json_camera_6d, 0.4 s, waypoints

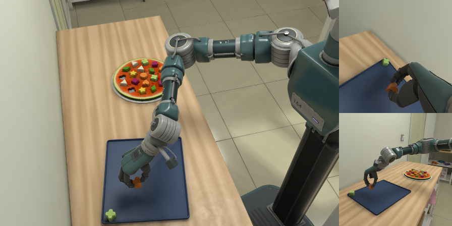R -105 217 1132, 0 68 74, -93 27 -25, 21, tips 15 29 124, 23 64 125, 6 65 125, -10 41 57, -21 41 52. Base. Camera 1067, 0 -67 -74
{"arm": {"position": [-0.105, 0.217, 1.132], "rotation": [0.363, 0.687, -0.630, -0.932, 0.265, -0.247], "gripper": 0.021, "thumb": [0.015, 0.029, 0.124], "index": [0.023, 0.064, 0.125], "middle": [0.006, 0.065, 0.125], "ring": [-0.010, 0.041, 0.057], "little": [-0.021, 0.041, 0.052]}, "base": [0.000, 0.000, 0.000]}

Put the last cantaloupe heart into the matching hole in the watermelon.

{"arm": {"position": [-0.123, 0.138, 1.193], "rotation": [0.285, 0.703, -0.652, -0.958, 0.212, -0.191], "gripper": 0.006, "thumb": [0.016, 0.038, 0.122], "index": [0.022, 0.060, 0.124], "middle": [0.006, 0.061, 0.124], "ring": [-0.010, 0.042, 0.056], "little": [-0.021, 0.041, 0.051]}, "base": [0.000, 0.000, 0.000]}
